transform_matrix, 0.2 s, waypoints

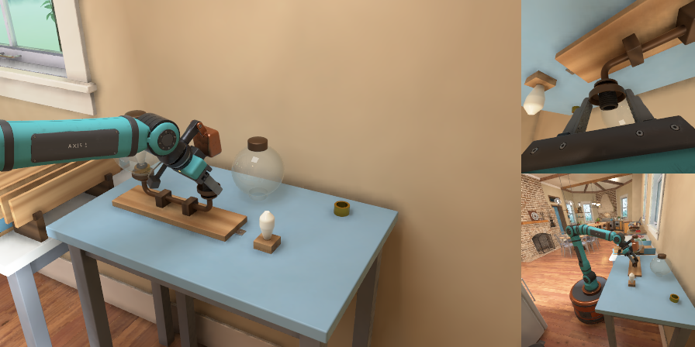R 588 253 117, 55 26 -79, -44 90 0, 60. Base. Camera 362 -842 698, 28 85 -44, 95 -32 -1
matrix: -0.711 -0.436 0.552 0.588 -0.348 0.900 0.264 0.253 -0.612 -0.004 -0.791 0.117; gripper: 0.060
base: 0.000 0.000 0.000

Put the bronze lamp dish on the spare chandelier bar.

matrix: -0.710 -0.436 0.552 0.588 -0.347 0.900 0.264 0.252 -0.612 -0.004 -0.791 0.111; gripper: 0.052
